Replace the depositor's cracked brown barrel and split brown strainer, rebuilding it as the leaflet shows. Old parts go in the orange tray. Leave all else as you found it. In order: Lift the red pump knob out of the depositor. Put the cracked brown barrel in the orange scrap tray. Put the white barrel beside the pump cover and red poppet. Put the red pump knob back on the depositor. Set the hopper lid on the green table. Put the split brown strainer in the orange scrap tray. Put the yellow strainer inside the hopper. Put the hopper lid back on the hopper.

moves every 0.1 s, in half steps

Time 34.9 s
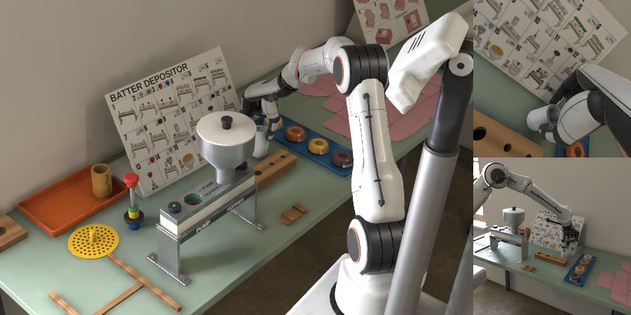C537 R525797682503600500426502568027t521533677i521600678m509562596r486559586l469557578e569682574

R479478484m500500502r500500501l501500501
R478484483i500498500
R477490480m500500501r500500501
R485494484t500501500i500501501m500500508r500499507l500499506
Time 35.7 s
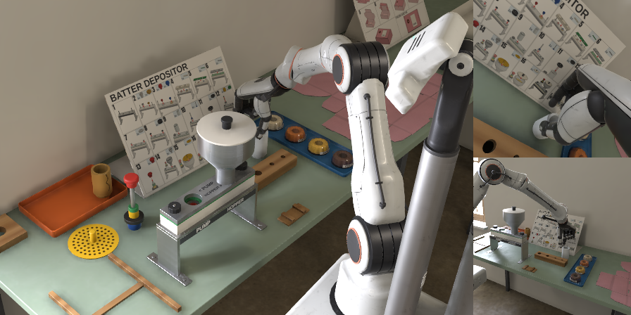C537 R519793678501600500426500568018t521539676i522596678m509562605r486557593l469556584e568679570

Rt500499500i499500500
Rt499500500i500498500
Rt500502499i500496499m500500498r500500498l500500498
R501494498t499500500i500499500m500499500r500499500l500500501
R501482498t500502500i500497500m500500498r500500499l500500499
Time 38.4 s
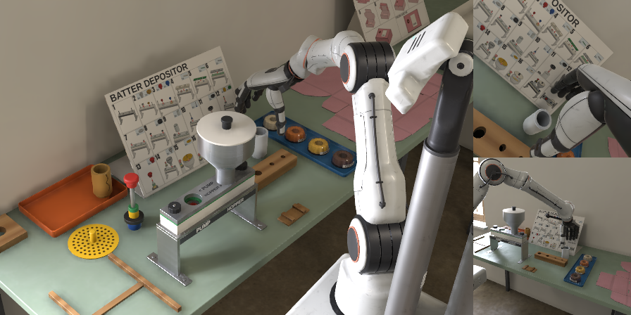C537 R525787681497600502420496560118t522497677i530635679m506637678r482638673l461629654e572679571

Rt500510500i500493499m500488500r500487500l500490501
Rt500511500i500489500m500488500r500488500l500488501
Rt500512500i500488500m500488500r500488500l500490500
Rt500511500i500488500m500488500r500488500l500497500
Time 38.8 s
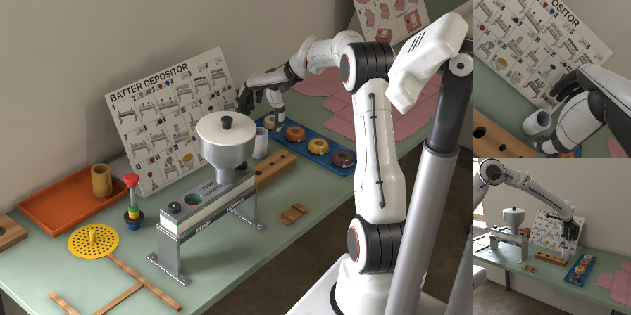C537 R525787681497600502420496560090t522511677i529623678m506621678r482622673l461615655e572679571

Rt500510500i500488500m500488500r500488500l500497500
Rt500510500i500489500m500495500r500495500
Rt500508500i500495500m500495500r500495500
Rt500503500i500496500
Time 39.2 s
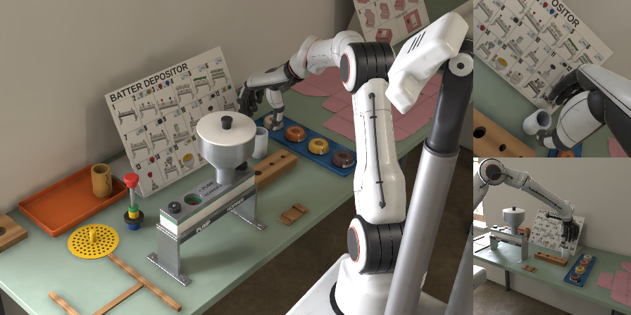C537 R525787681497600502420496560069t522522677i529612678m506612678r482613673l461613655e572679571

Rt500499500i500499500m500499500
Rt500501500i500497500m500499500
Rt499500500i501500500
Rt500503500i500499500m500498500
Rt500501500m500499500
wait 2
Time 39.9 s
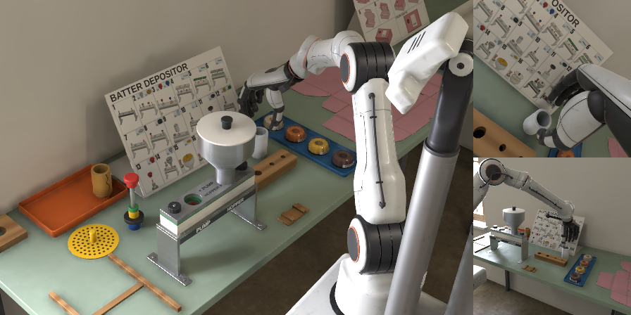C537 R525787681497600502420496560066t521523677i529610678m506610678r482611673l461613655e572679571

R501512498
R503528500
R503544500
R501548498t500503500i500497500m500497500r500497500l500499500
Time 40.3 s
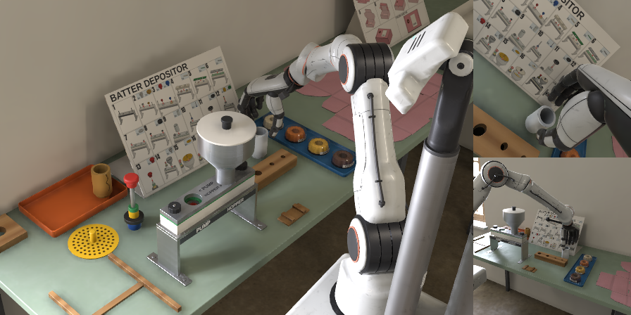C537 R526794681497600502420497560065t521523677i529610678m506610678r482611673l461613655e571681573

R500544497t500508500i500492500m500491500r500492500l500494500
R501530498500500500500t500512500i500488500m500488500r500488500l500490500
R501514498t500511500i500489500m500489500r500488500l500490500
Rt500504500i500495500m500502500r500495500l500491500
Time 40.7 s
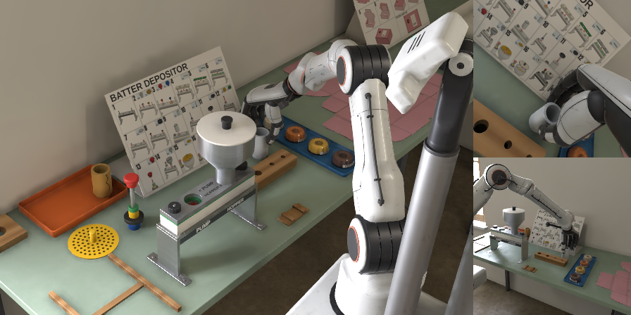C537 R526800681497600502420497560046t522532677i530599678m506599679r482598673l461603655e571684576

Rt500504499i500498499m500499499r500495500
Rt501517496i500492498m500495498l500495500
Rt502527492i500486496m500490497
Rt502530492i500484496
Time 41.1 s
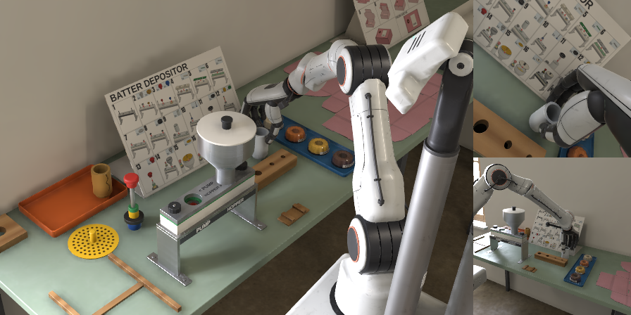C537 R526800681497600502420497560043t522535676i530599678m506600678r482595673l461597655e571684576

Rt502529492i499482496m500489497r500498500l500499500
Rl500498500
hold
hold
R500480497
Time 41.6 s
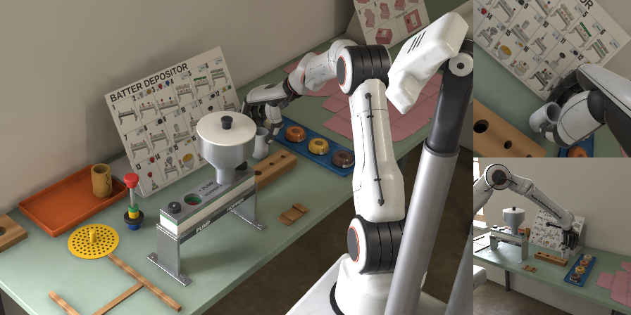C537 R526800681497600502420497560043t522535676i530598678m505600678r482593673l461595656e571684576

R498464496
R491450489500498500500
R480446480500496500500
R465438464500494500500
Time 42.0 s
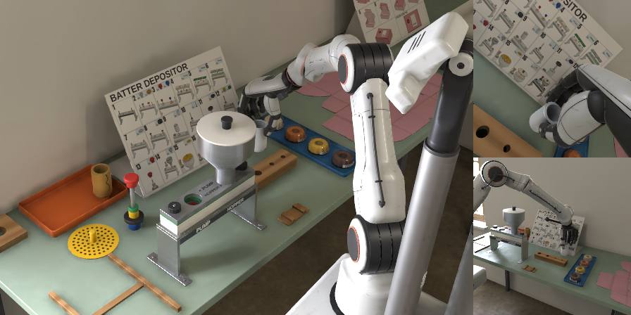C537 R523791679497600502419497558043t522535676i530598678m505600678r482593673l461595656e571680572

R450434448500492500500
R439436439500492500500
R436442436500492500500
R436448433500492500500
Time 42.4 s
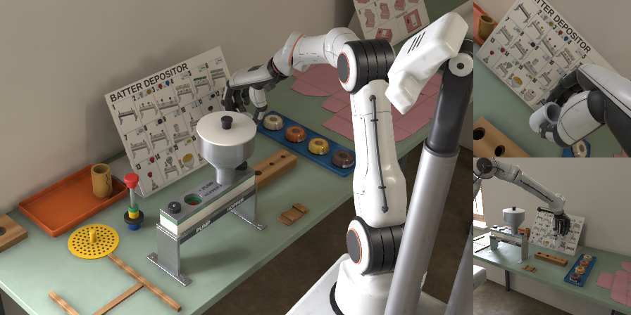C537 R511778667497600503416496554043t522535676i530598678m505600678r482593673l461595656e568672560

R435450432499490502500
R432450432499490502500
R433452433499492502500
R432452432500492500500
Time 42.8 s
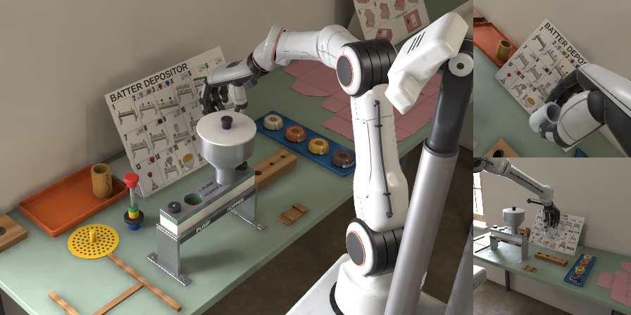C537 R497768653497600503412496548042t522535676i530598678m505600678r482593673l461595656e567667550

R432452432500492500500
R432452432499490502500
R433454431499490502500
R433454431499492502500
